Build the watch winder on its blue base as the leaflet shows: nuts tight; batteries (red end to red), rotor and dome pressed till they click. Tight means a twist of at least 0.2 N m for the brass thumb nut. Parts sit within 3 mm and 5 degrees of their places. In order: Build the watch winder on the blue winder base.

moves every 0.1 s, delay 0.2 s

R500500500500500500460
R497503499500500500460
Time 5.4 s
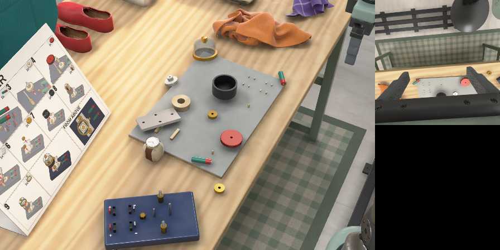C547 R592683485500600500453500412110e591607396

R491507498500499500460
R480514495500498500460
R469523492500497500460
R461530490500496500487
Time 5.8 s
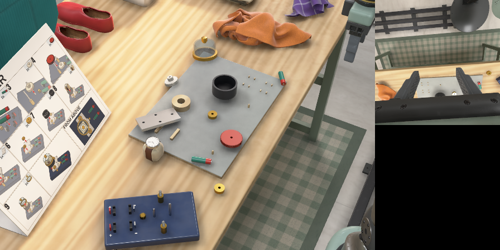C547 R589685484500600500454500411055e591607396

R456534489500495500500
R453535488500495500500
R453535488500495500500
R453535488500495500500
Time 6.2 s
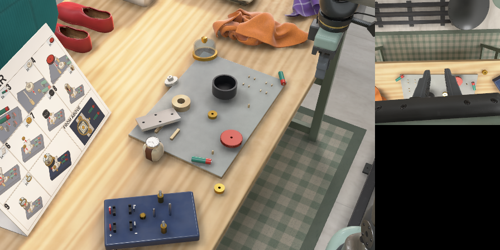C547 R571699479500600500460500408027e589607396

R453536488500495501500
R453536488500495501500
R453535489500495500500
R453535488500495500500
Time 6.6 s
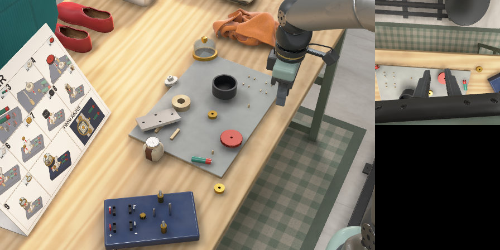C547 R550715473500600500467500406027e584609402

R454536488500496501500
R453536488500495501500
R453535488501495500500
R455533489501496500500
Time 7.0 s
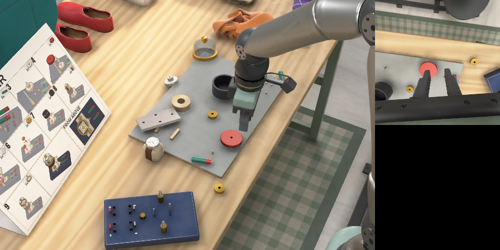C547 R529731468500600499474500404027e574613412

R459531490500496501500
R469524492500496501500
R480515494
R489507497
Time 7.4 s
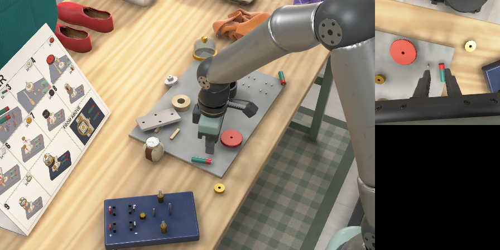C547 R510745463500600500480500402027e560621421

R496503500
hold
hold
hold
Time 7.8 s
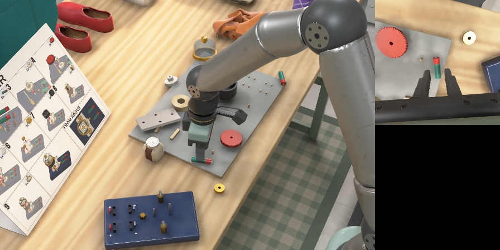C547 R506748462500600500482500402027e556624423

R500504500500499499500
R500508500
R500513500
R501516500
R500514500
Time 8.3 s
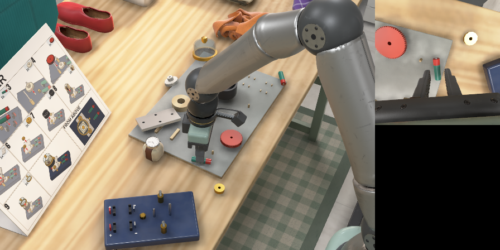C547 R506751462501600500482500402027e555625424

R500509500499499499500
R500504500
R500501500500500500500
hold
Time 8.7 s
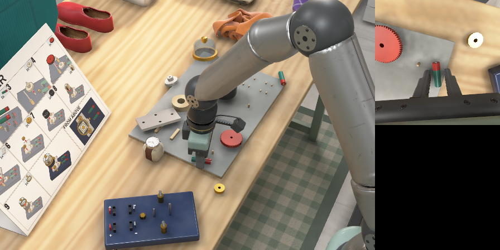C547 R506756462502600499483500401027e552628426

hold
R500500500500500500473
hold
hold
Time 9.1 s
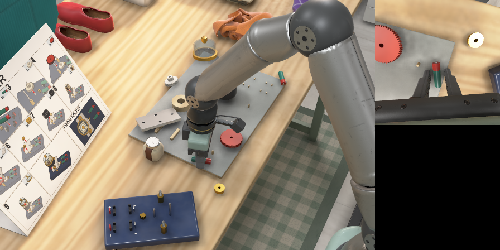C547 R506756462501600500483500401027e552628426

hold
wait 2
R500493500
R500483500
R500467500500501500500
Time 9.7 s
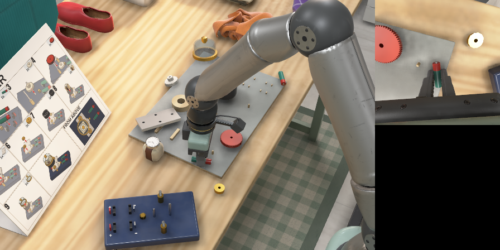C547 R506755461502600500483500401013e552628426

R498456498500504500500
R493462492500513500500
R487476486500522500500
R484489482500528500500
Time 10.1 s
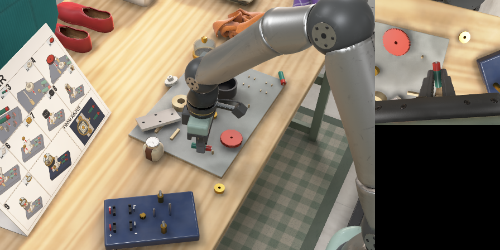C547 R506740461501600500478500403013e557622420

R483496480500531500500
R482500480500532500500
R482501481500532500500
R483500480500532500500
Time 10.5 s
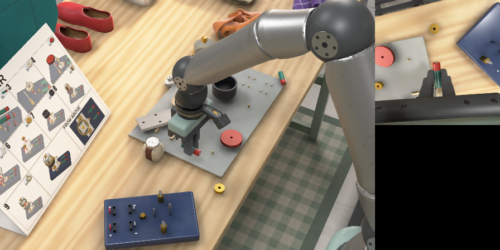C547 R499736452501600500438500421013e555619413

R483500480500532500500
R482500480500532500500e490501489
R482500480500532500500e490501489
R482500480501532500500e490501487
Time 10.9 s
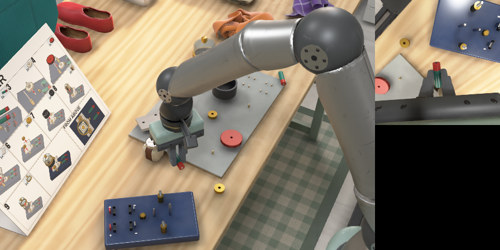C547 R491736443501600499408500460013e550619407

R482499480501532500500e489502485
R483499480500532500500
R483500480500532501500
R482500480500532501500
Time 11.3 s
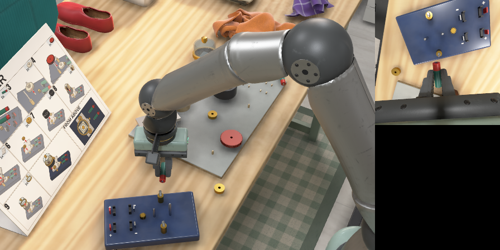C547 R483736434501600500400501509013e545620401

R482500480500532500500
R482500480500532500500
R483500480500532500500
R483499480500532500500
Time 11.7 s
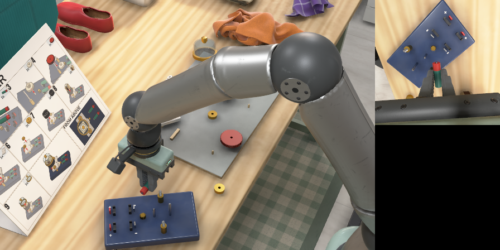C547 R476736425500600500416500555013e540622394

R482500480501532500500
R482500480501531500500
R484501481500529500500
R487508486500524501500
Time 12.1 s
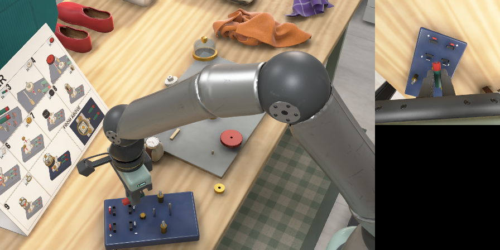C547 R468736416500600500453500588013e535624386

R490516489500518501500
R495518494500510500500
R498516498500504500500
R500510500
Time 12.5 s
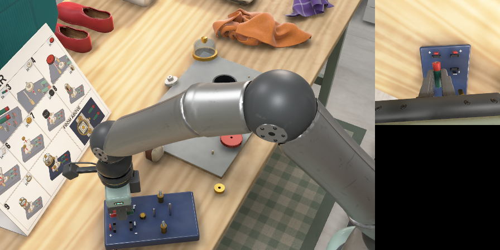C547 R463740410500600500484500599013e530627381

hold
hold
hold
R500504501
R500508501500501500500
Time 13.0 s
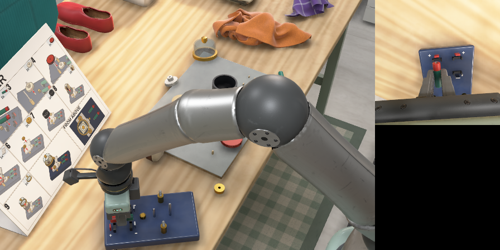C547 R463744410500600500486500599013e528629380

R500511500
R500513500
R500512500
R500509500
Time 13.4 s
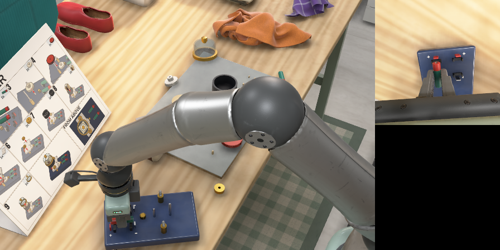C547 R463747410500600500487500599013e527631381

R500508500
R500509500
R500507500
hold
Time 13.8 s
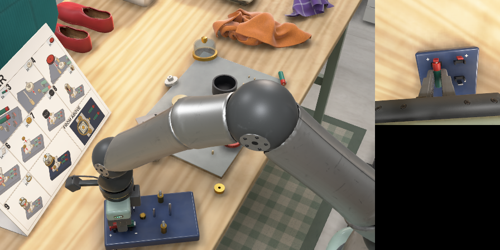C547 R463751410499600500486500599013e525632381

hold
R501502500
R501499500
hold
hold
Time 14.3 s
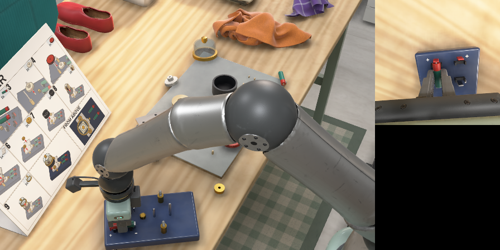C547 R463751410499600500486500599013e525632381

hold
R500499500500500499510
R500499500500500499509
hold
hold
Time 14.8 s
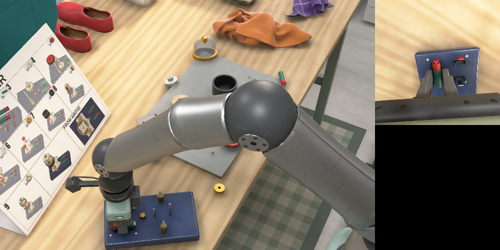C547 R463751410500600500487500599023e525632381

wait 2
R500492500
R501482500
R502467501500497500500
R503458504500493500505
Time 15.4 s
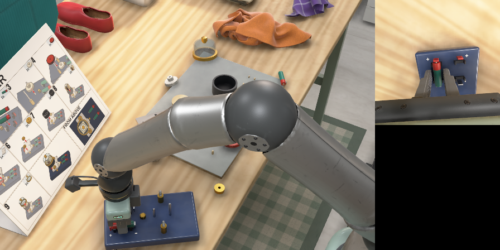C547 R463749410500600500486500599022e525632381

R508469508500484500500
R513487513500475500500
R515497515500471500500
R517501515500469500500
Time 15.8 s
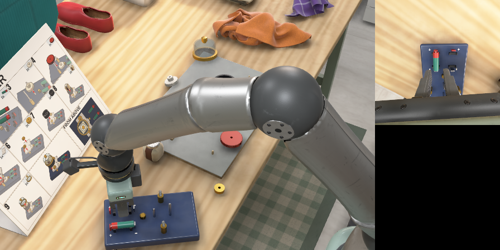C547 R465735412500600500474500596022e533625381

R516502516500468500500
R516502516500468499500
R517502516500467499500
R517502515500467500500
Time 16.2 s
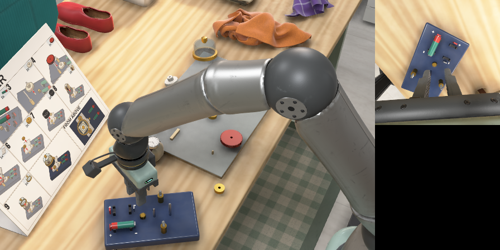C547 R472734419499600500433500574027e538622388

R516502516500468500500
R516502516500468500500e512496517
R516502516500468500500
R517502516500468500500
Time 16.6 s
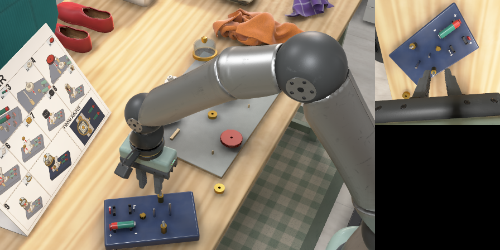C547 R479735426500600500405500532027e542620394

R516502515500468500500
R517502516500468500500
R517501516500468500500
R516502516500468499500
